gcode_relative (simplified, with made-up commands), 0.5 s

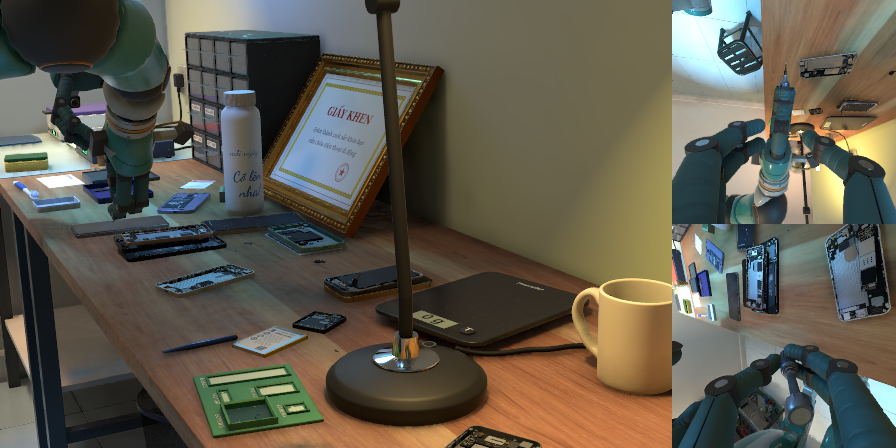R 445 -46 128, 1 65 -76, 7 -76 -64, 4, tips 0 -10 145, 12 8 146, -12 12 146. L 442 -7 212, 7 -71 -70, 99 10 0, 40, tips 0 29 145, 12 -28 146, -12 -28 147. Base. Camera 172 -1256 391, 43 87 -25, 89 -45 -2

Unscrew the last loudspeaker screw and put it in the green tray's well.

T1 G91 G1 X0.0 Y0.0 Z0.0 A0.0 B0.0 C0.0 S0.0
T2 G91 G1 X2.3 Y-30.9 Z-32.0 A0.0 B0.0 C0.0 S40.1
